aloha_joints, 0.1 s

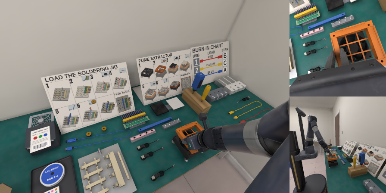R joints 48 31 117 65 23 -105, 383 -237 119, 50 -2 -87, -3 -100 0, 17. Torso joints 530. Base. Camera 189 133 701, 62 -39 -69, -46 -88 8
[0.834, 0.539, 2.041, 1.141, 0.406, -1.838, 0.16, 0.530, 0.000, 0.000, 0.000]

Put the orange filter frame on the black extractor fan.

[0.833, 0.568, 2.030, 1.152, 0.400, -1.860, 0.00, 0.530, 0.000, 0.000, 0.001]
